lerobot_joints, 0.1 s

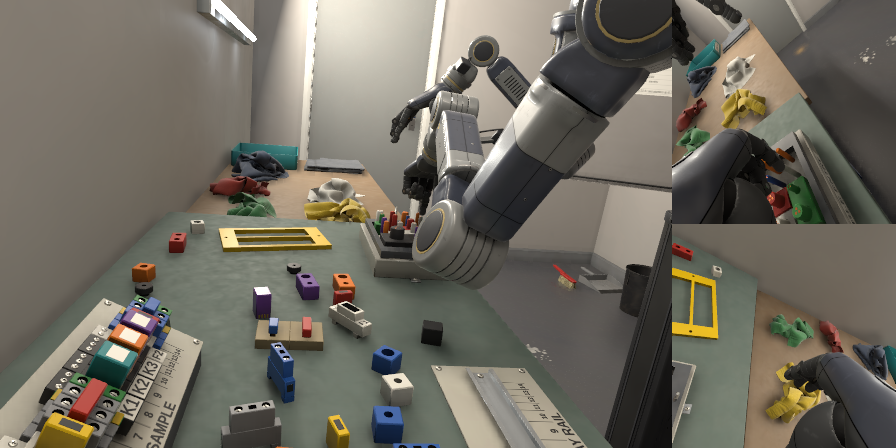R joints 92 52 -60 122 60 -95 7, 382 -371 1074, 0 0 -100, 100 0 0, 96, tips 15 -12 123, 21 106 124, 4 106 125, -13 107 122, -28 104 102. L joints -19 30 -49 98 19 -80 10, 311 -186 947, 0 0 -100, -43 90 0, 43, tips 15 -7 124, 15 -86 126, 6 -44 74, -10 -41 66, -21 -40 59. Torso joints 649. Base. Camera 183 762 1179, 31 -91 -28, -94 -34 8
{"right_j1.pos": 92.4, "right_j2.pos": 52.4, "right_j3.pos": -59.9, "right_j4.pos": 122.0, "right_j5.pos": 59.9, "right_j6.pos": -94.8, "right_j7.pos": 7.5, "right_grip.pos": 100, "right_thumb_x.pos": 15.0, "right_thumb_y.pos": -12.0, "right_thumb_z.pos": 123.1, "right_index_x.pos": 21.1, "right_index_y.pos": 105.6, "right_index_z.pos": 124.2, "right_middle_x.pos": 4.0, "right_middle_y.pos": 106.3, "right_middle_z.pos": 125.3, "right_ring_x.pos": -12.5, "right_ring_y.pos": 106.7, "right_ring_z.pos": 121.6, "right_little_x.pos": -28.1, "right_little_y.pos": 104.3, "right_little_z.pos": 102.2, "left_j1.pos": -18.7, "left_j2.pos": 30.3, "left_j3.pos": -49.1, "left_j4.pos": 98.0, "left_j5.pos": 18.7, "left_j6.pos": -79.8, "left_j7.pos": 9.6, "left_grip.pos": 45, "left_thumb_x.pos": 14.6, "left_thumb_y.pos": -7.1, "left_thumb_z.pos": 124.4, "left_index_x.pos": 14.6, "left_index_y.pos": -86.0, "left_index_z.pos": 125.6, "left_middle_x.pos": 6.3, "left_middle_y.pos": -43.8, "left_middle_z.pos": 74.1, "left_ring_x.pos": -10.2, "left_ring_y.pos": -40.6, "left_ring_z.pos": 65.8, "left_little_x.pos": -21.2, "left_little_y.pos": -39.5, "left_little_z.pos": 59.3, "t1.pos": 649.0, "forward.pos": 0.0, "left.pos": 0.0, "turn_left.pos": 0.0}

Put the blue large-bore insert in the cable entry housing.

{"right_j1.pos": 92.4, "right_j2.pos": 52.4, "right_j3.pos": -59.9, "right_j4.pos": 122.1, "right_j5.pos": 59.9, "right_j6.pos": -94.8, "right_j7.pos": 7.6, "right_grip.pos": 100, "right_thumb_x.pos": 14.9, "right_thumb_y.pos": -12.0, "right_thumb_z.pos": 123.1, "right_index_x.pos": 21.1, "right_index_y.pos": 105.6, "right_index_z.pos": 124.3, "right_middle_x.pos": 3.9, "right_middle_y.pos": 106.3, "right_middle_z.pos": 125.3, "right_ring_x.pos": -12.6, "right_ring_y.pos": 106.7, "right_ring_z.pos": 121.6, "right_little_x.pos": -28.2, "right_little_y.pos": 104.3, "right_little_z.pos": 102.2, "left_j1.pos": -13.5, "left_j2.pos": 27.5, "left_j3.pos": -48.9, "left_j4.pos": 104.2, "left_j5.pos": 21.1, "left_j6.pos": -83.6, "left_j7.pos": 4.1, "left_grip.pos": 39, "left_thumb_x.pos": 15.6, "left_thumb_y.pos": -13.0, "left_thumb_z.pos": 124.4, "left_index_x.pos": 15.6, "left_index_y.pos": -81.0, "left_index_z.pos": 125.6, "left_middle_x.pos": 6.3, "left_middle_y.pos": -43.5, "left_middle_z.pos": 73.8, "left_ring_x.pos": -10.3, "left_ring_y.pos": -40.2, "left_ring_z.pos": 65.3, "left_little_x.pos": -20.8, "left_little_y.pos": -39.6, "left_little_z.pos": 59.3, "t1.pos": 649.0, "forward.pos": -0.2, "left.pos": -0.2, "turn_left.pos": 0.0}
